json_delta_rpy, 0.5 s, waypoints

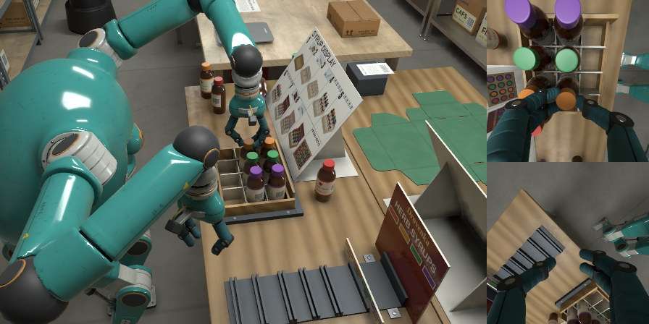R 311 -398 192, 0 0 -100, -76 66 0, 35, tips 0 -27 146, 12 25 147, -12 25 146. L 459 -44 136, 3 -2 -100, -100 5 -3, 18, tips 0 17 144, 12 -19 146, -12 -16 145. Base. Camera 291 -908 856, 13 73 -67, 99 -17 1

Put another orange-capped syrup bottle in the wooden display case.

{"right": {"position": {"x": -0.3, "y": -0.2, "z": -0.3}, "grip": 0.27, "thumb": {"thumb_x": 0.0, "thumb_y": 0.0, "thumb_z": 0.1}, "index": {"index_x": 0.0, "index_y": 1.1, "index_z": -0.1}, "middle": {"middle_x": 0.0, "middle_y": -0.6, "middle_z": -0.1}}, "left": {"position": {"x": -0.2, "y": -0.3, "z": -4.1}, "rotation": {"roll": -0.1, "pitch": 0.0, "yaw": 0.0}, "grip": 0.17, "thumb": {"thumb_x": 0.0, "thumb_y": 2.7, "thumb_z": 0.3}, "index": {"index_x": 0.0, "index_y": -2.2, "index_z": 0.1}, "middle": {"middle_x": 0.0, "middle_y": -2.2, "middle_z": 0.1}}, "base": {"forward": -0.2, "left": 0.1, "turn_left": 0.0}}
